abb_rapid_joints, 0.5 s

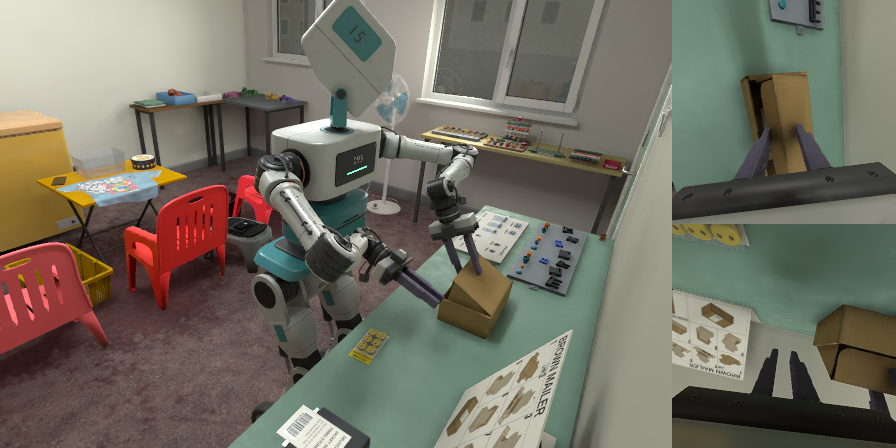R joints 75 25 -119 128 -8 -105 109, 478 -93 899, 95 -2 -32, -2 99 -10, 22. L joints 84 34 -93 119 52 -85 -2, 493 107 895, 50 1 -86, 86 3 50, 45. Torso joints 341. Base. Camera 764 -951 1520, -52 73 -44, 80 60 5
T_ROB_R: MoveAbsJ [75.2,24.9,-119.4,128.4,-8.4,-105.3,108.8], vmax, fine, tool0;
T_ROB_R: g_MoveTo 21.8;
T_ROB_L: MoveAbsJ [83.8,34.5,-92.6,118.6,52.5,-85.5,-1.9], vmax, fine, tool0;
T_ROB_L: g_MoveTo 44.8;
Set_torso [341.4];
Set_base [0.0,0.0,0.0];

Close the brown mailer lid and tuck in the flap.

T_ROB_R: MoveAbsJ [76.9,42.8,-130.1,137.4,-23.9,-100.2,65.3], vmax, fine, tool0;
T_ROB_R: g_MoveTo 24.8;
T_ROB_L: MoveAbsJ [84.1,32.1,-89.3,105.8,71.7,-85.8,-14.1], vmax, fine, tool0;
T_ROB_L: g_MoveTo 59.9;
Set_base [0.2,0.0,0.0];
